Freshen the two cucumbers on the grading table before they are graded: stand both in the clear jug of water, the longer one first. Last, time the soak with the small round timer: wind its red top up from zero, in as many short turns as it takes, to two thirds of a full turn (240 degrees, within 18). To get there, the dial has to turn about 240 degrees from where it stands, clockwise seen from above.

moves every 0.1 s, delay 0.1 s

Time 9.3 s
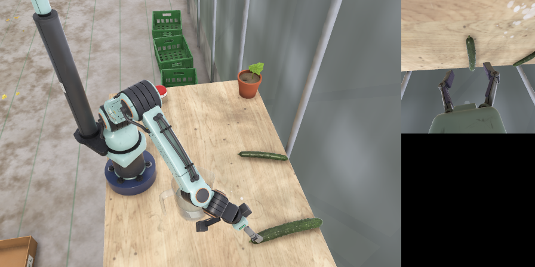C549 R536703346553583517463504593063e473610365

R516538512507506494500
R512527509505504496500
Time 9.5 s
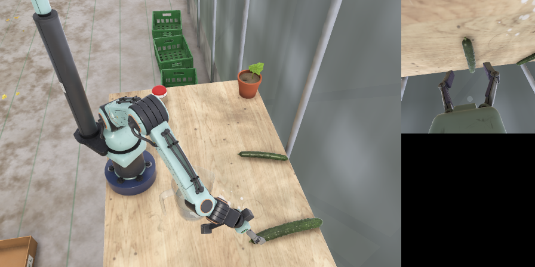C549 R538708348556581519466502594063e476615361

R507516505
R503507503501501499500
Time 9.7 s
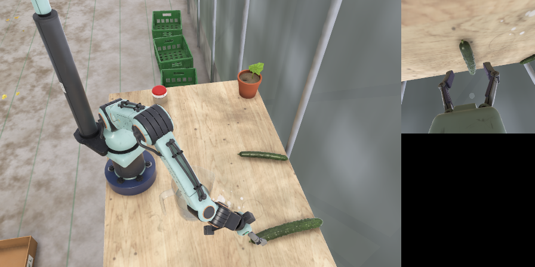C549 R540712349558579520467500595063e477618360

hold
hold
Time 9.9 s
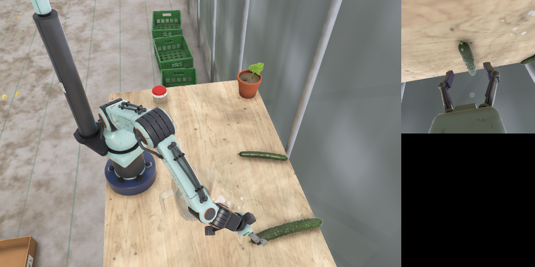C549 R540712350558579519468500595063e477618360

hold
R502503500
R505508501
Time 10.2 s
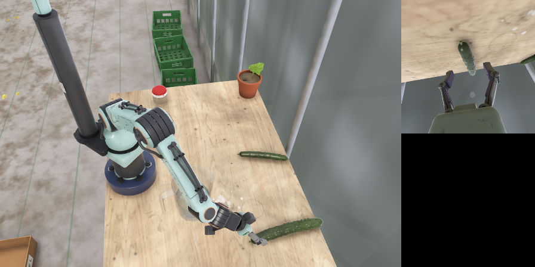C549 R540712350558579519468500595063e477619359

R510516503500501500500
R514523505
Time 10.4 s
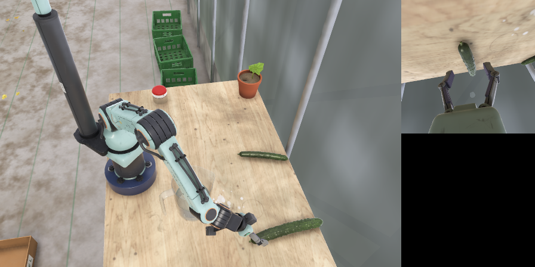C549 R542715350558579519469500595063e479620359

R517527506
R518527506500501500500
